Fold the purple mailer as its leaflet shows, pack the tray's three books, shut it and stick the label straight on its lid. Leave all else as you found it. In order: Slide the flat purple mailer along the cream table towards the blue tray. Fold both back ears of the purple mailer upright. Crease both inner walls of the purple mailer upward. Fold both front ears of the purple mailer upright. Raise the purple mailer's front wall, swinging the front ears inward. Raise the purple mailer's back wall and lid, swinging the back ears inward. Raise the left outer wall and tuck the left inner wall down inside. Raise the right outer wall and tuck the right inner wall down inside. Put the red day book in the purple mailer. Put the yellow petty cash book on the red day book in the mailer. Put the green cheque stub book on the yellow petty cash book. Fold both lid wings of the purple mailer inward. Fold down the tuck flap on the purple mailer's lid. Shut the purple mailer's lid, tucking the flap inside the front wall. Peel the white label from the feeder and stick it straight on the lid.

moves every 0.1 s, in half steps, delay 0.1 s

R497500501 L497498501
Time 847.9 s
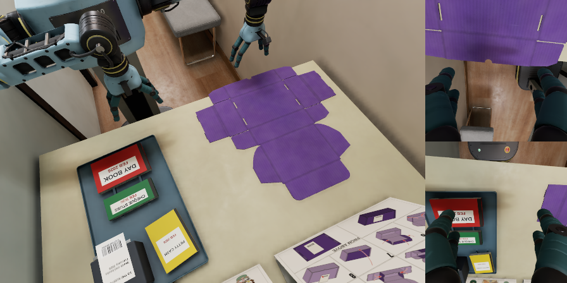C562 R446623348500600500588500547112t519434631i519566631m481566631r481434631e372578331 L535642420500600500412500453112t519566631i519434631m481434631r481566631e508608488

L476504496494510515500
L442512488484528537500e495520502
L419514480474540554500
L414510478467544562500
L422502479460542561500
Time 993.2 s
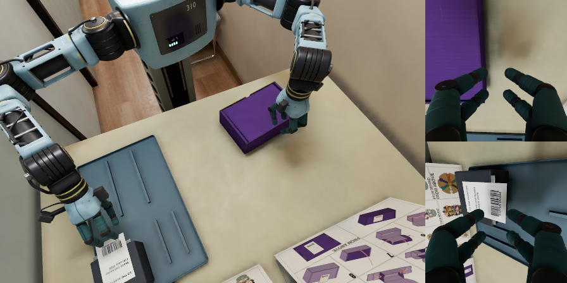C562 R433645263526583451462556574032t519476631i519523631m481523631r481476631e368600348 L555638340501600498554498416022t519519631i519481631m481481631r481519631e567598415

hold
hold
hold
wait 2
R502496505 L501498503
R504496506
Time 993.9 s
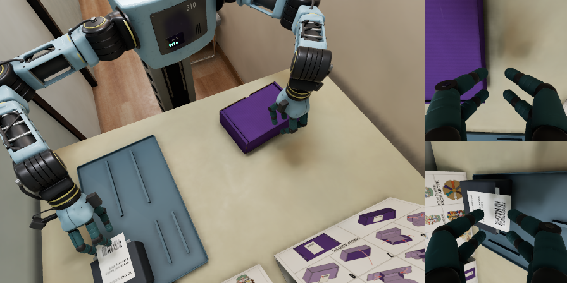C562 R431645260526582449463557573032t519476631i519523631m481523631r481476631e368600348 L555638340501600498554498416022t519519631i519481631m481481631r481519631e567598415

hold
L500498504
hold
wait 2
R500522500
R501544498
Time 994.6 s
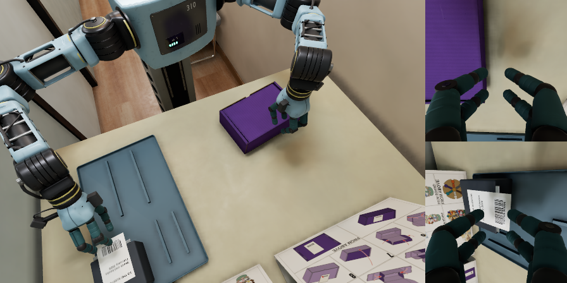C562 R432645260526582449463557573032t519476631i519523631m481523631r481476631e368600348 L555638340501600498554498416022t519519631i519481631m481481631r481519631e567598415

R505554489
R510546482
R515526476
R516506474
R512488481
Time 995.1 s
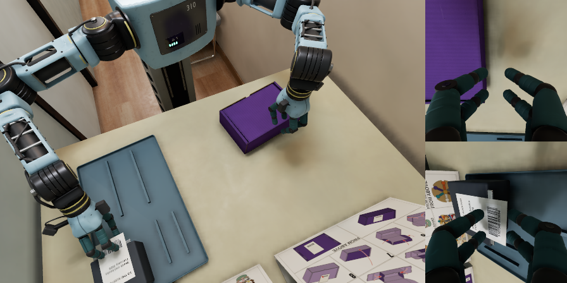C562 R433654257526582450463557574032t519476631i519523631m481523631r481476631e371600345 L555638340501600498554498416022t519519631i519481631m481481631r481519631e567598415

R507478490
R503480499498500499500
hold
R501494503
hold
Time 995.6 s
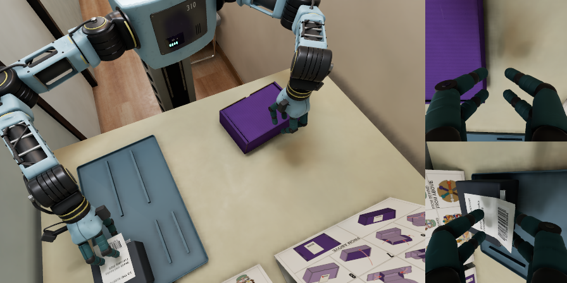C562 R435652254526582449463557573032t519476631i519523631m481523631r481476631e373600343 L555638340501600498554498416022t519519631i519481631m481481631r481519631e567598415

hold
R498498504t500505500i500495500m500495500r500505500
R498498506
R497498507t500505500i500495500m500495500
R499500508t500505500i500495500m500495500r500505500
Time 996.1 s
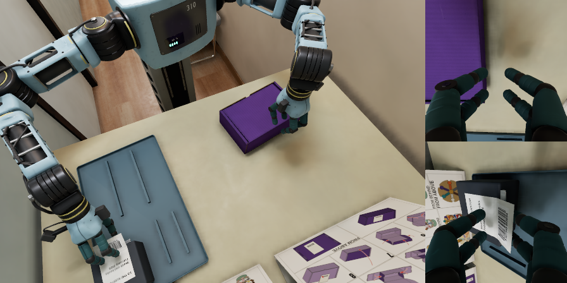C562 R434651254526582449463557573026t519479631i519521631m481521631r481479631e373600343 L555638340501600498554498416022t519519631i519481631m481481631r481519631e567598415

R499500508t500505500i500495500m500495500r500505500
R499500508t500505500i500495500m500495500
R497500507t500505500i500495500m500495500r500505500
R497500507t500505500i500495500m500495500r500505500
R497500507t500505500i500495500m500495500r500505500
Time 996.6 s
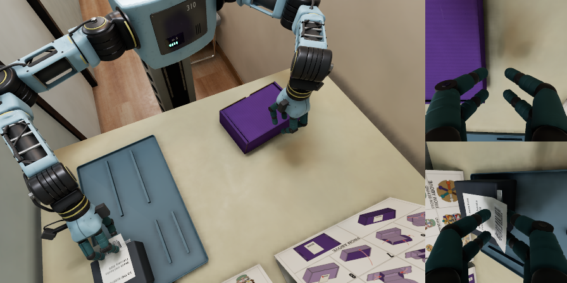C562 R434652255526582449463557573012t519486631i519514631m481514631r481485631e372600344 L555638340501600498554498416022t519519631i519481631m481481631r481519631e567598415

R499498508t500505500i500495500m500495500r500505500
R499498508t500505500i500495500m500495500r500505500
R499498508t500505500i500495500m500495500r500505500
Ri500495500m500495500r500505500
Rt500503499i500496499m500497499r500502499
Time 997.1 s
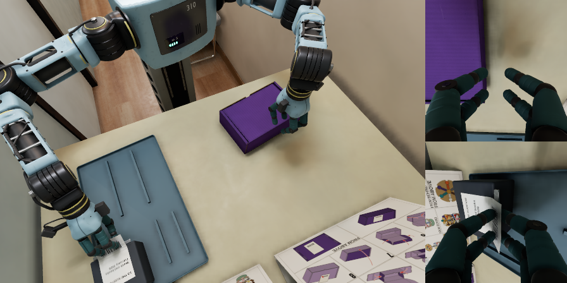C562 R433652256526582449463557573000t519492632i519508631m481508631r481491631e371600344 L555638340501600498554498416022t519519631i519481631m481481631r481519631e567598415

R499488502t500506497i500492496m500492496r500507497
R503476499t500507496i500492495m500492495r500508496
R504466495
R506462492t500505497
R508460486i500493497
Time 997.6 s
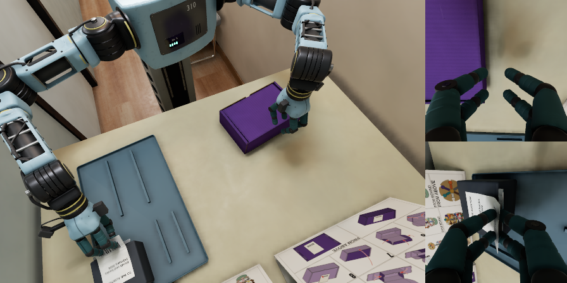C562 R434649256526582449463557573000t519494631i519507631m481506631r481493631e371600344 L555638340501600498554498416022t519519631i519481631m481481631r481519631e567598415

R511458485
R512456481
R512454481
R513450480
R513444480
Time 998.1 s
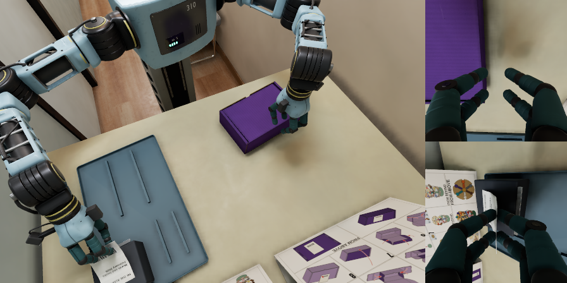C562 R436640252526582449463557573000t519494631i519506630m481506630r481493631e375599341 L555638340501600498554498416022t519519631i519481631m481481631r481519631e567598415

R518432484
R526426496
R545442532
R563466571499498502500
R576486596
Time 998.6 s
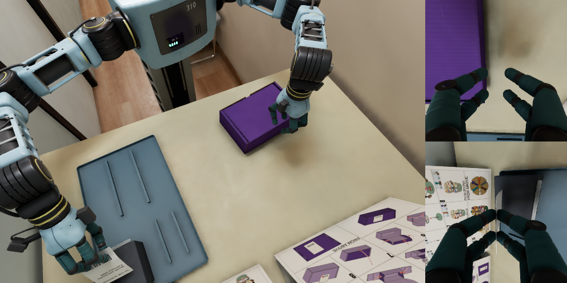C562 R441627250526582449463557573000t519494631i519506630m481506630r481493631e379597337 L555638340501600498554498416022t519519631i519481631m481481631r481519631e567598415

R580494607
R581498609500496500500
R581500609
R581500609m500494497
R581500609e528486481
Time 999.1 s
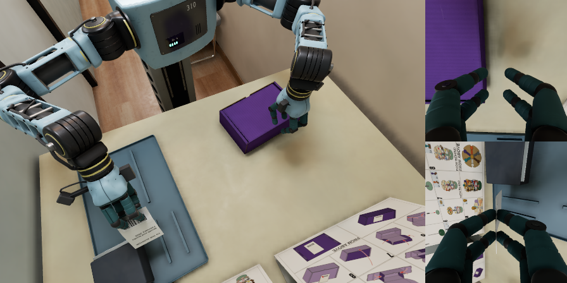C562 R458625271527582449461558572000t519494631i519506630m481506630r481493631e379597337 L555638340501600498554498416022t519519631i519481631m481481631r481519631e567598415

R583500610501496498500
R583500612
R581500611502496501500
R581498611
R581498611502496501500
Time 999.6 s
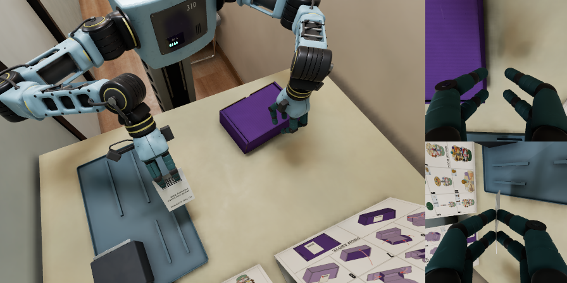C562 R477625295528581449461558571000t519494631i519506630m481506630r481493631e387594331 L555638340501600498554498416022t519519631i519481631m481481631r481519631e567598415

R581500611e587472465
R579498610
R579498610501496498500
R579498610
R581498609
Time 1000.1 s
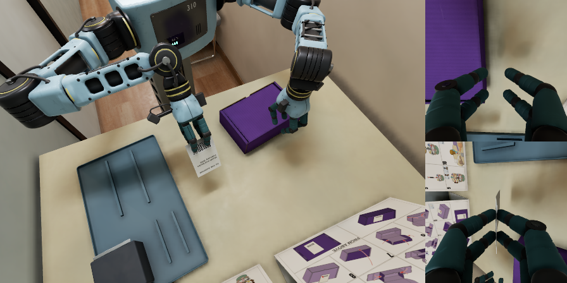C562 R495625318528582450459558571000t519494631i519506630m481506630r481493631e407588324 L555638340501600498554498416022t519519631i519481631m481481631r481519631e567598415

R583498605500498500500e630470502
R586496604500496500500
R586496603
R586496603
R587496601501496498500
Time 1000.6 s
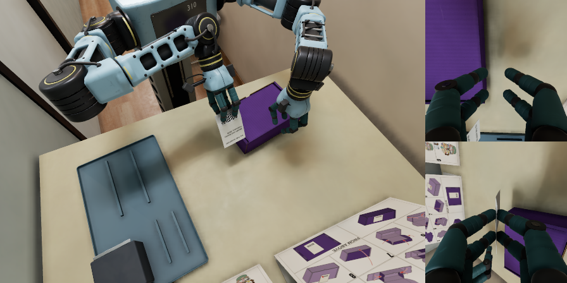C562 R514624341529582450458558570000t519494631i519506630m481506630r481493631e436582325 L555638340501600498554498416022t519519631i519481631m481481631r481519631e567598415

R590496600m500495498r500508496
R590500595501496498500
R587508587
R567528557e566508548
R543546523
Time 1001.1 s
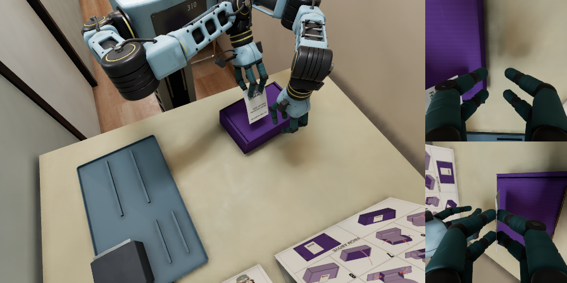C562 R534624362530582451457557569000t519494631i519506630m481506630r481494630e462580337 L556638340501600498554498416022t519519631i519481631m481481631r481519631e567598415

R520540500501498498500
hold
hold
hold
R497498501
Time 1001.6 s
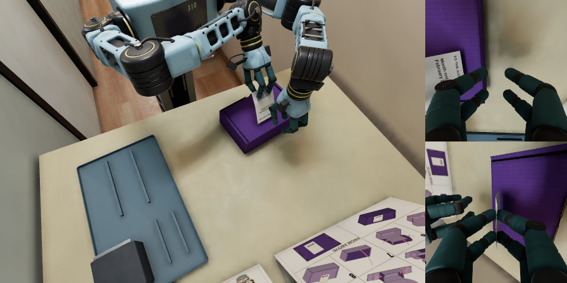C562 R540631365530582451456557569000t519494631i519506630m481506630r481494630e467582340 L555638340501600498554498416022t519519631i519481631m481481631r481519631e567598415

hold
hold
R496500498
R494500498
hold
hold
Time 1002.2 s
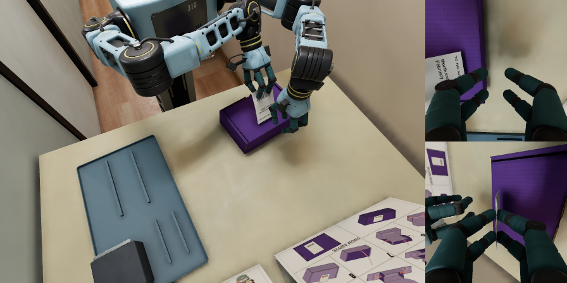C562 R540631365531582451456557569000t519494631i519506630m481506630r481494630e467582340 L556638340501600498554498416022t519519631i519481631m481481631r481519631e567598415

hold
R496516498501502498500 L490508513497500497500
R494532498502502496500 L481516524493500495500
R490542509498502495500 L475522533492500494500
R483544519493500495500 L473524536493500497500
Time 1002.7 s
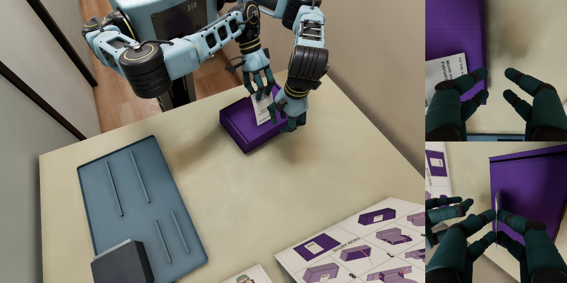C562 R539633364531582452457557570000t519494631i519506630m481506630r481494630e467583339 L554639342503600496554495416022t519519631i519481631m481481631r481519631e569599417

R480544526490500493500 L473526538
R482542527490500493500 L475526537498500499500
R483540525488500493500 L478530532
R484540522488500493500 L481534524
R486538518487500490500t500504499m500493497r500506497 L487536516
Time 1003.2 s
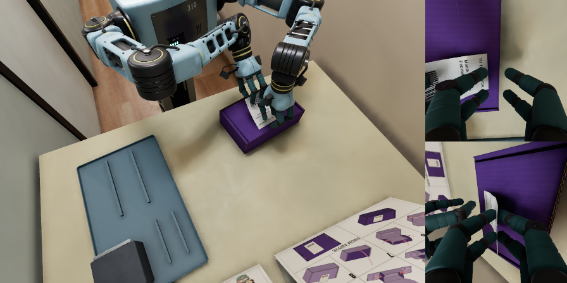C562 R536643369535577446460564566000t519494630i519507631m481507631r481494630e469587341 L549645349505600492553491416022t519519631i519481631m481481631r481519631e574604424

R489534515489500491500 L492536509
R492522509 L496532505
R496510505496500498500 L498526504
L499520502
L498518499
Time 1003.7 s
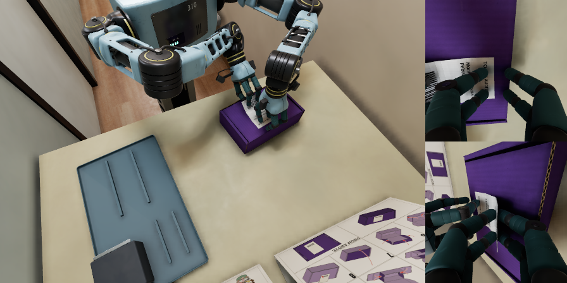C562 R535649371539571441464571561000t519494631i519507631m481507631r481494630e473589343 L548653352504600493553491416022t519519631i519481631m481481631r481519631e574608425

L498522499
L501522498i500498501m500499501
hold
L502520496m500497502
Li500496502
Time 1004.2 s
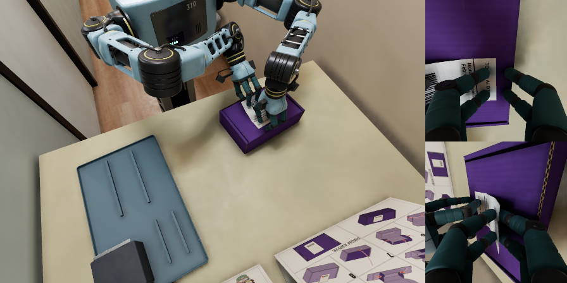C562 R535650372539570440464571560000t519494631i519507631m481507631r481494630e473589343 L547653352504600493553492416020t519519631i519483629m481483630r481519631e574608425

Li500496503m500496503
Li500495503
Rt500503498i500494497m500495498r500504498
Rt500501499i500498499m500498499r500501499 Li500494503m500496503
Rt500499500i500501500m500501500r500499500 Lm500495503
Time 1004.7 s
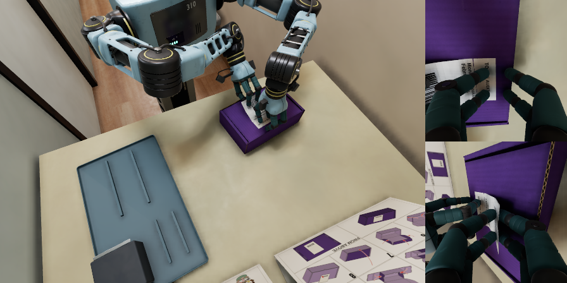C562 R535650372538570440464571560000t519494631i519507631m481507631r481494630e473589343 L547653352504600493553493416020t519519631i519483630m481483630r481519631e574608425

Rt500497500i500504500m500503500r500497500 Li500494503
Rt500495500i500506500m500505500r500495500 Li500493503m500495503
Rt500487500i500514500m500513500r500486500 Li500493503
Ri500514499m500511500r500489500 Li500493504m500494503
Ri500513499m500508500r500492501 Li500493504
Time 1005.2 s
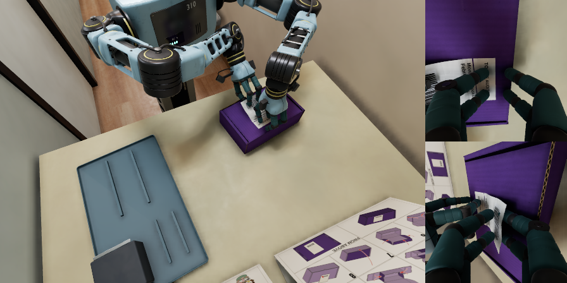C562 R535649371539570440464571560009t519488631i519513631m481512631r481488630e473589343 L548653352503600493553493416021t519519631i519482630m481482630r481519631e574608425

Ri500510499 Li500493504m500494503
Li500493503
R494498504 Li500492503
R491496511505500504500 Lm500494503
R486496518510500507500i500504500
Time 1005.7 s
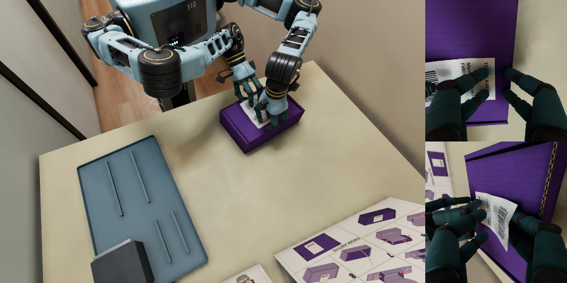C562 R535650371539570440464571560027t519480631i519523631m481520631r481480631e473589343 L548653352504600494553493416021t519519631i519482631m481481631r481519631e574608425

R481496524512502507500i500503500
R481496524512502507500i500497500 Li500492503
R483494525517500512500i500495500 Li500491503
R483492525519500512500
R488492517515500511500 Li500490503m500492502
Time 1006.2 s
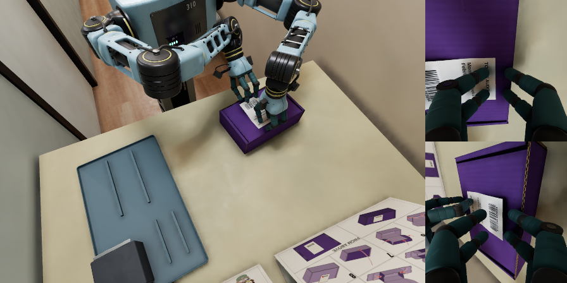C562 R532649376536576445461565565029t519480631i519524631m481520631r481480631e472590343 L548653352504600493553492416021t519519631i519483631m481482631r481519631e574608425

hold
Ri500499501 Li500490503
Li500490503
R500500500
R496498498 L498520499i500489502
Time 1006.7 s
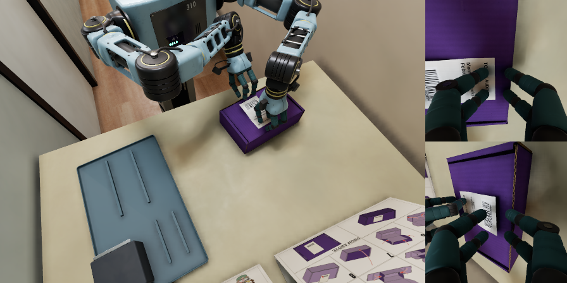C562 R530648379531582452457557570025t519480631i519521631m481520631r481480631e472590342 L548653352504600493553492416021t519519631i519482631m481481631r481519631e574608425

R480490487506500502500 L501508498m500492502
R457482473510500507500 L501492498502500501500
R435470459518500510500 L498472506
R418464452520500513500e410488435 L488454517504500502500i500493502e503476503
R412460440523500517500 L472456540i500504499m500503499e510480513
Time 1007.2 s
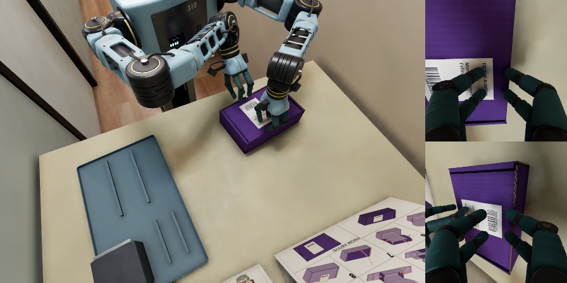C562 R524645375529585457456552573025t519480631i519520631m481520631r481480631e465590336 L548652351503600495554494416029t519519631i519474633m481476633r481519631e574607425

R415462431527500518500 L459476561504500502500i500508498m500506498e514494523
R419464419530502522500 L452498571504500502500e517504531
R428468415532502522500 L455512570i500505499m500504499
R438474426528500521500 L467528551504500502500
R453480443522500516500 L479540533i500502500
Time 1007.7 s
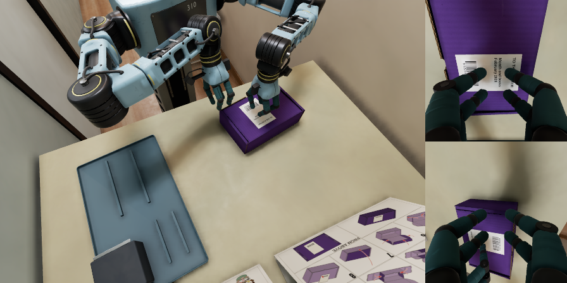C562 R507638362518595473451532581025t519480631i519520631m481520631r481480631e439589324 L541647362502600496554495416025t519519631i519479631m481479631r481519631e577606430

R471488466 L491540516
R487496486505500504500 L497534507
L498524504
R499500502 L499518502
L500518500i500499500
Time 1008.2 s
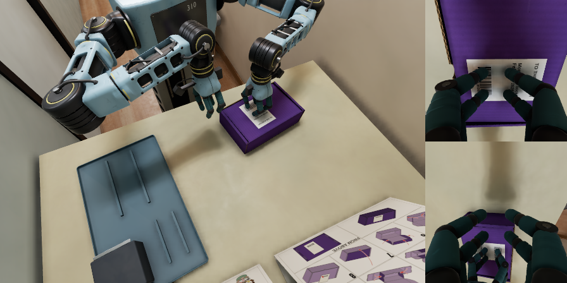C562 R499635352510598486448518584025t519480631i519520631m481520631r481480631e429591322 L538654367502600497554497416022t519519631i519482631m481481631r481519631e578609432

L500518500498500499500
L500518500494500498500
L499516502492500494500i500498501
L500514500492500494500t500497500i500503500m500503500r500496499
L500512500493500495500t500493498i500509498m500509498r500489497
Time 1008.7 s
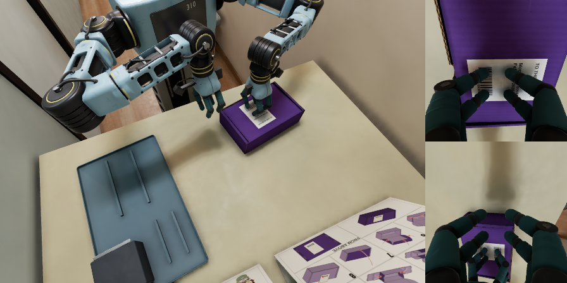C562 R499635353510598486448518584025t519480631i519520631m481520631r481480631e429591322 L538654368503600495553494416021t519520631i519483630m481482630r481519631e578609433

Lt500500501i500498501m500498501r500500501
Lt500502501i500496502m500496502r500503501
Lt500504501i500493503m500493503
Li500492503m500493503
Li500492503m500493503
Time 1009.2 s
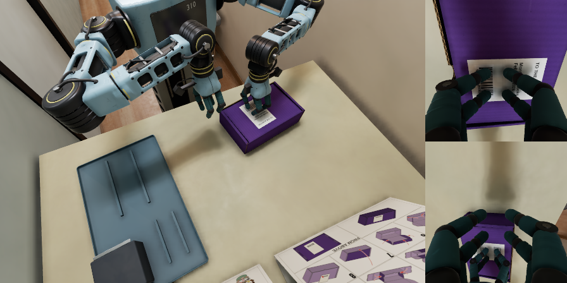C562 R499635352510598486448518584025t519480631i519520631m481520631r481480631e429591322 L538654368505600492553491416017t519518631i519485629m481485629r481518631e579609434

Li500492504m500492504
Li500491504
L500512500i500490504m500491504
R502502501
Li500489503m500491503
Li500489503m500490503
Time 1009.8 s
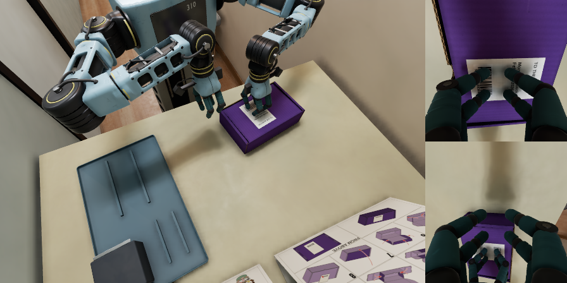C562 R499635352510598486448518584025t519480631i519520631m481520631r481480631e429591322 L538654367505600492553491416019t519519631i519484631m481483631r481519631e579609434

hold
Li500488503m500490503
Lm500489503
R500496500t500488500i500512500m500512500r500487500 L499502502502500501500t500512500i500474502m500476502r500512500
R500492500t500477500i500523500m500523500r500477500 L499478502506500502500t500523500i500458498m500460499r500524500
R499488502r500478500 L514454508507500505500t500522500i500455496m500456497
R498484504 L535434519507500505500i500476496m500474496
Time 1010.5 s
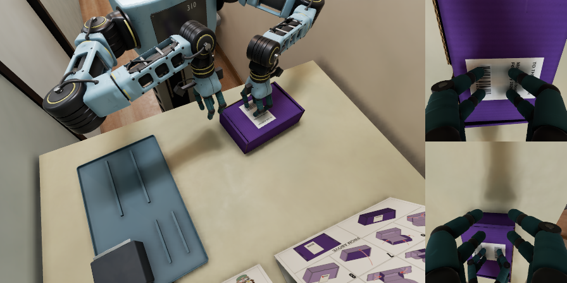C562 R500635352510598486448517584043t519470631i519528632m481528631r481472631e429591322 L538653367504600494553493416046t519529631i519467633m481468633r481527632e578609433

R498484504 L562436533507500505500i500502500m500500499
R499484502 L583450545506500502500i500513502m500512501
R499484502 L596462550504500502500i500513502
R499484502 L600468552m500508501
R499484502 L600468552502500501500
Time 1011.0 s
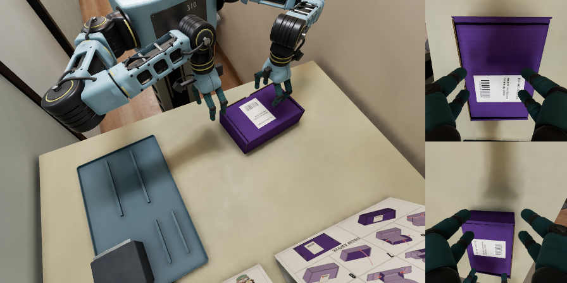C562 R500631352510598486448518584070t519457631i519543631m481543631r481457631e429590322 L552641374501600498553498415073t519543631i519453631m481453631r481542631e582604442

R499486502 L598468551e511484566
R497486501 L589472547504500500500e508480553
R497488501 L574476541
R497492501 L551484528
hold
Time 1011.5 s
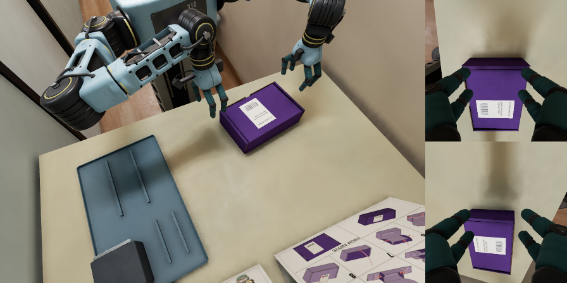C562 R500628352510598486448518584070t519457631i519543631m481543631r481457631e429588322 L573634384500600500553500415070t519543631i519456631m481456631r481543631e585601457

hold
hold
R497498501
hold
hold
